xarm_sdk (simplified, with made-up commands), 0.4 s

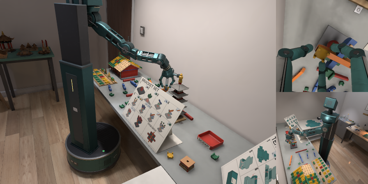R 242 -588 132, 3 -2 -100, -78 63 -3, 51, tips 0 -33 153, 29 17 152, -29 17 153. Base. Camera -997 -1025 729, 78 43 -45, 51 -86 5
arm.set_servo_cartesian([241.7, -587.9, 131.8, -178.1, 0.4, -128.7])
arm.set_gripper_position(291)
arm.move_thumb(0.0, -33.3, 152.6)
arm.move_index(29.2, 16.9, 152.4)
arm.move_middle(-29.2, 16.9, 152.6)
base.move(0.0, 0.0, 0.0)

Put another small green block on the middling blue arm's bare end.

arm.set_servo_cartesian([239.8, -585.2, 161.6, -178.1, 0.4, -128.7])
arm.move_thumb(0.0, -32.7, 152.3)
arm.move_index(29.4, 16.9, 152.3)
arm.move_middle(-28.5, 16.4, 152.5)
